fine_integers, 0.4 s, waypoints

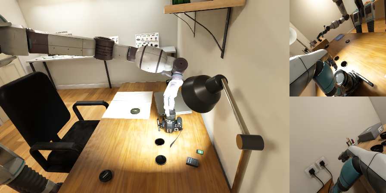R 460 -578 916, 88 32 -35, 39 -90 17, 119, tips 21 -14 152, 30 130 154, 6 130 155. L 765 238 866, -5 -9 -99, 52 85 -10, 45, tips 22 -13 153, 21 -102 155, 8 -54 93. Base. Camera 570 -462 1348, 7 88 -47, 99 -13 -9
45975,-57767,91560,-24205,-6558,-17318,11900,2128,-1357,15191,2994,12959,15360,574,13027,15451,76550,23785,86586,-8385,-30039,1567,4467,2166,-1320,15342,2140,-10229,15474,847,-5426,9278,0,0,0

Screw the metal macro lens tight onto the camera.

45977,-57769,91608,-24210,-6553,-17330,11900,2124,-1353,15192,2996,12954,15362,572,13022,15453,76461,23818,86569,3772,-30597,1575,4468,2170,-1342,15344,2139,-10167,15476,848,-5431,9323,-9,-13,-2
